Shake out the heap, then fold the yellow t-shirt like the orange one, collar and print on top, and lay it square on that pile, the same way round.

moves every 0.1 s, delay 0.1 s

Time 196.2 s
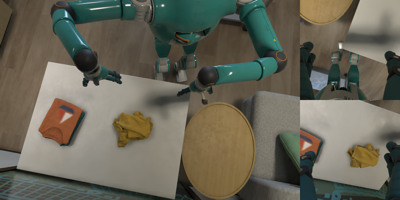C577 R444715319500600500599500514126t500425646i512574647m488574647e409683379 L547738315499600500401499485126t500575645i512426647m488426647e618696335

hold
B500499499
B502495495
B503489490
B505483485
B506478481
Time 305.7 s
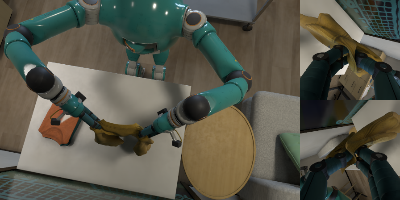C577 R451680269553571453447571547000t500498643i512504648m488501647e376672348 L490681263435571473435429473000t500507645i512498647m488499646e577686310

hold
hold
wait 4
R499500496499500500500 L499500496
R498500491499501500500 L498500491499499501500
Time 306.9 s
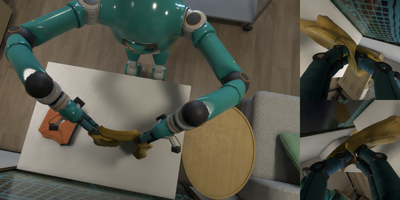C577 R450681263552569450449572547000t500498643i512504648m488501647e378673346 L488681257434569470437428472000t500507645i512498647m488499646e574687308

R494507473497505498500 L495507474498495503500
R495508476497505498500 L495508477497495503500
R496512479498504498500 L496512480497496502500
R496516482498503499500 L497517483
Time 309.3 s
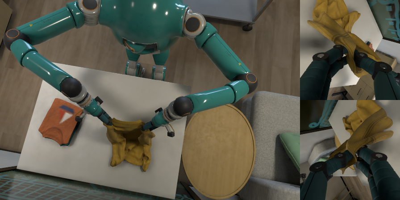C577 R451731279548575455447566554000t500498643i512505649m488501647e365687353 L491731273440575472433434466000t500507645i512498647m488499646e592706316

R504522523503500501500 L504522524503500498500
R504522523503499501500 L504521524
R504522523502499501500 L505522524502501498500
R503522523502500501500 L505521523502501498500
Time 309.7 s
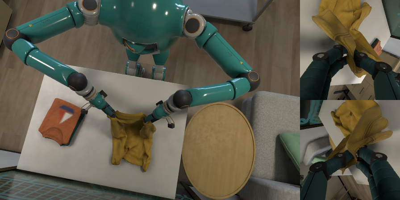C577 R453741289546578458446563556000t500498643i512505649m488502647e363689354 L492741283442577474431437464000t500507645i512498647m488499646e597708319

R503521522503500501500 L504520522503500498500
R504520521503500501500 L504519521503500498500
R504520520503500501500e499504500 L504519521
R503519520503500501500e500502500 L503518520502500499500
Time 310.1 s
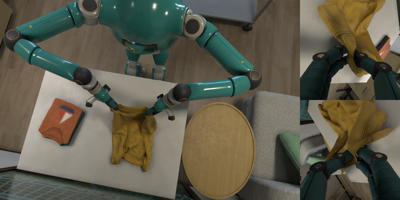C577 R454750299545580460446560558000t500498643i512505649m488501647e362692356 L494750292445580477429440462000t500507645i512498647m488499646e599710322

R503518519504501501500 L503517519504499498500
R503517517506503501500 L503516517505497498500
R502516516508507500500 L503515516507493498500
R503515516509510499500 L503515515509490498500
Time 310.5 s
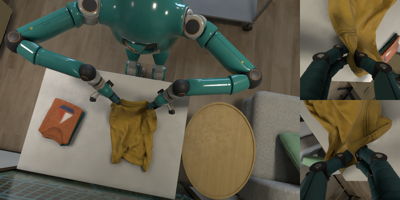C577 R456757307543582464446556563000t500498643i512505649m488501647e362694355 L495757300447582480429444458000t500507645i512498647m488499646e600712323

R503515515510511499500 L502515516509489498500
R503514514510511499500 L503514515509489497500
R502514514510511499500 L503513515510489497500e496504496
R502514514510512499500 L502513514510488498500e496504496
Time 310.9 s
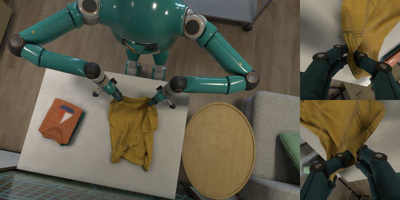C577 R457763314539586469458547578000t500498643i512505649m488501647e363697352 L497764307453586483435453440000t500507645i512498647m488499646e599715322

R502514514510512498500 L502513514510488498500
R503513513510511498500 L503512514510489498500
R502512512510511499500 L503512513510489498500
R502512512510512499500 L502512512509488498500
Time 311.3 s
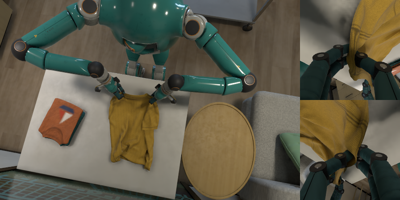C577 R458769320537590475473536589000t500498643i512505649m488501647e365701349 L498769313458590489446465424000t500507645i512498647m488499646e597718320

R502512512511512499500e505505494 L502512512509488498500
R501512511511512499500e504504495 L502511511510489498500
R502511510510511499500 L502510510510489498500
R501511510510511499500 L502510510510489497500
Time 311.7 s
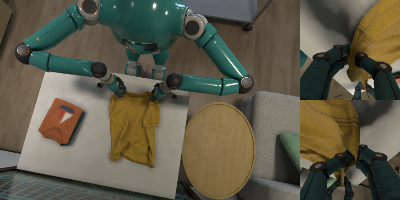C577 R458774325534592483490522597000t500498643i512505649m488501647e366703347 L499774318462592495459478411000t500507645i512498647m488499646e596722320

R501509509509511498500 L502509510510488497500
R501509508509511498500 L502508508509489498500
R501507507508510499500 L502507506507491499500
R501505505507508500500 L502506505506492499500
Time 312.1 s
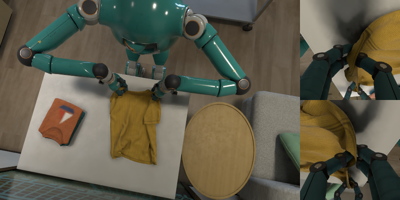C577 R459779329534594490507508599000t500498643i512505649m488502647e367707346 L499778322465594502474492404000t500507645i512498647m488499646e595725319

R500504504505506500500 L501504504505494499500
R499503502503504499500 L501502503503497499500
R499501501 L501501501502498499500
R500500500501500500500
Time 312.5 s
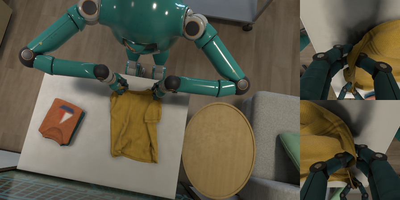C577 R459780331534594494516501599000t500498643i512505649m488502647e367709346 L500780324466594505483499402000t500507645i512498647m488499646e594727320

R500500500
hold
L500499499
R499497499500500501500 L500497498
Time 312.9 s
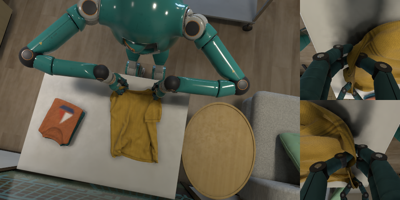C577 R459780331534594495516500599000t500498643i512505649m488502647e367709346 L500781324467594506484501401000t500507645i512498647m488499646e594727320

R499493497500500502500 L499494497
R499489495500499503500 L498490495
R498486494501498504500 L497486493
R496481492501498506500e506481494 L496482491
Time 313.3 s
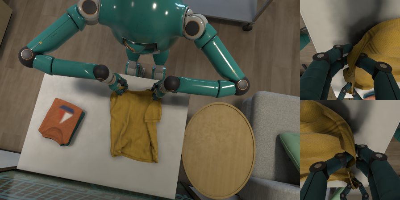C577 R459778330531595495515500599000t500498643i512505649m488502647e368707345 L500778323467594506484501401000t500507645i512498647m488499646e594726319

R495479491501498507500e507479494 L494481491
R494477491501497507500e508480495 L492480490
R493477491501497507500 L491480490
R491478492501497507500 L491481491
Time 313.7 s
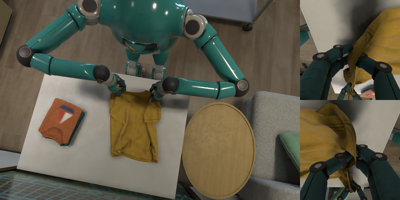C577 R457769326523597497511500599000t500498643i512505648m488502648e371699342 L497770319467594506484500401000t500507645i512498647m488499646e591722316

R491479492501497507500 L490481491e491489492
R490480492501497507500 L489482492499502501500
R489481493501497507500 L488484492498504502500
R488481494500498507500 L487485493498506503500
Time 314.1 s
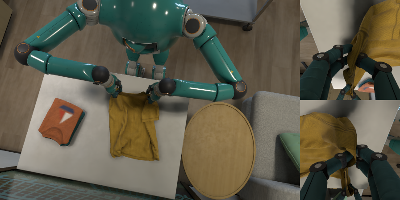C577 R453760323513599499507500600000t500498643i512505648m488502648e373692342 L493762316466594506482500402000t500507645i512498647m488499646e586718312

R486481494500498506500 L486484493498507503500
R484482494501498505500 L484485494497508503500
R482484494501498505500 L482487495497508503500
R480485495500498505500 L481488495497508503500
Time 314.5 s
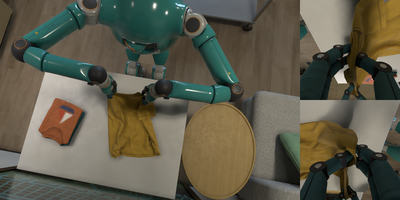C577 R447752320505600500503500600000t500498643i512505648m488502648e373688343 L486756313463593506472496404000t500507645i512498647m488499646e581716309

R480485496500498505500 L480488496497507504500
R482487497501498505500 L482490497497506503500
R485490498501498504500 L485492498498505503500
R489494499500499503500 L489495498499504502500
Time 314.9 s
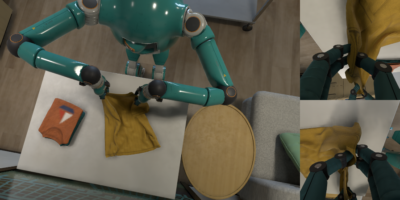C577 R439746318498600501500499600000t500498643i512505648m488502648e371685347 L478751311460591506463490408000t500507645i512498647m488499646e574716306

R492496499 L493496499499503501500
R496498499500500502500 L497498499
hold
hold
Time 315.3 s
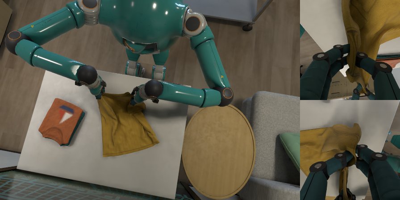C577 R435744317496600501499499600000t500498643i512505648m488502648e370684348 L474749311459591507459488410000t500507645i512498647m488499646e571715305

hold
hold
hold
hold
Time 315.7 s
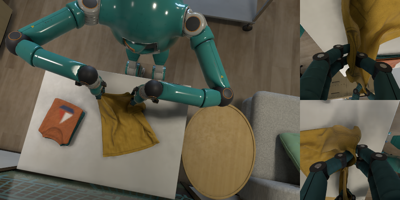C577 R435744317495600501499499600000t500498643i512505648m488502648e370684348 L474749311459591507459488410000t500507645i512498647m488499646e571715305

hold
hold
hold
hold
L500500500
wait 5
R499502500500500500500 L501502501
R500506500500500499500 L502505502501499500500
R501510500500500498500 L503508503502497499500
R502513499500500498500e498502501 L504511503503496498500
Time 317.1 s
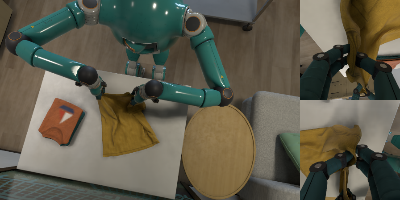C577 R435746317496600501499499600000t500498643i512505648m488502648e370684348 L475751311459591507460489409000t500507645i512498647m488499646e571716305

R503517499500500498500e499504499 L506514505503496497500
R505519499500501497500 L508516506504495496500
R506520499500501496500 L510516506504495496500
R507519500500500496500 L512515507504495496500
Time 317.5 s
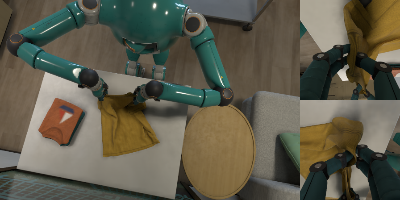C577 R437753317501600501500499600000t500498643i512505648m488502648e369687348 L477757314463592509466496406000t500507645i512498647m488499646e572718305

R510518502500500496500 L514513508504494496500
R513517503500501496500 L515513508504494496500
R515516505500501496500 L516512508504495496500
R515516506500501496500 L517512508504495496500
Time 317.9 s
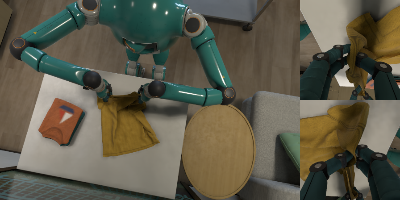C577 R442760318507600501500499600000t500498643i512505648m488502648e369691346 L483763317467594512473503404000t500507645i512498647m488499646e575721307

R516515507500501495500 L518512508504494496500
R517515508500501495500 L517511509504494496500
R516515508500500495500 L517512509505495496500
R515516508500500496500 L516513508504495496500
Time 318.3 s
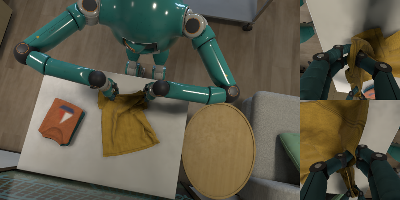C577 R449766321514599501501499600000t500498643i512505648m488502648e371696344 L490768320471595515482510402000t500507645i512498647m488499646e580722310

R515515508500501496500 L516513508504495497500
R515515508500501497500 L515512508503496497500e513500507
R514515508500500497500 L515513509503496497500e512500507
R514516508500500497500 L515513509503496497500
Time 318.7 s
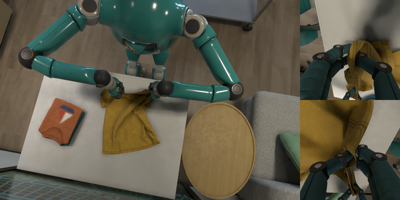C577 R456773325519598501502499600000t500498643i512505648m488502648e373701341 L497773324475595518489516402000t500507645i512498647m488499646e585723313

R513515509500501497500 L514513509503497498500
R513514509500501497500 L513512508503497498500
R511513508500501497500e504508496 L512511507502497498500
R509510507501500497500 L510509506502497498500
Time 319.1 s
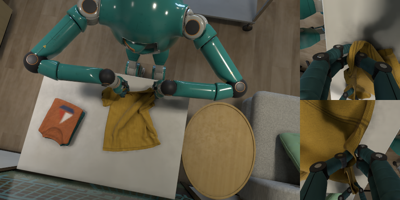C577 R462779328523597501502499600000t500498643i512505649m488502648e375706338 L502779328477595521494520402000t500507645i512498647m488499646e590724316

R507507505 L507507505501498498500
R505505503500500499500 L505504503501499499500
R502503501 L503502501
hold
